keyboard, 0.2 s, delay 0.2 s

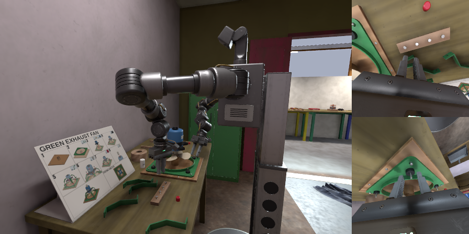R 129 407 1090, -36 85 -38, 70 -1 -71, 34. L -70 372 767, 0 100 0, -71 0 -70, 16. Base. Camera 459, 0 14 99, 100 0 0

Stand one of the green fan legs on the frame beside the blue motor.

R> a17 r35 w14 k2 e1 l5 z10 L> a20 f4 w7 q7
